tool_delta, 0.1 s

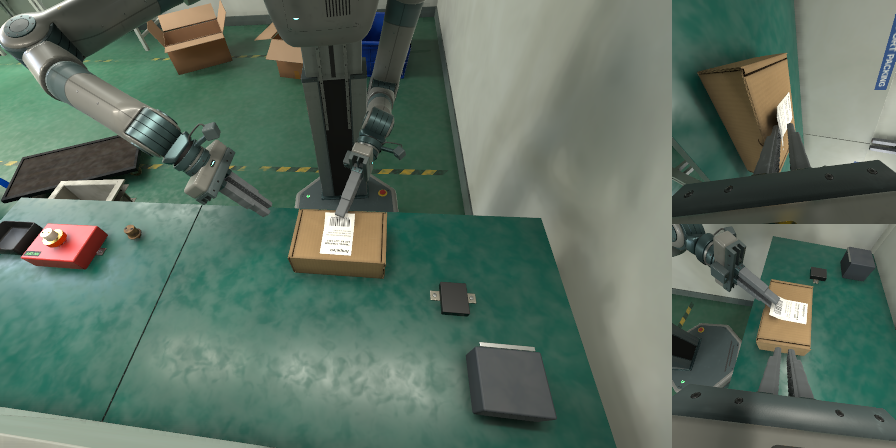R -214 544 443, 57 82 -7, -11 0 -99, 12. L -38 616 471, -41 39 -83, -5 -91 -40, 13. Base. Camera 1521, -7 81 58, 100 8 0

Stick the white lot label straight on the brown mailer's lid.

R500500500 L501501483500500500500 B500500500
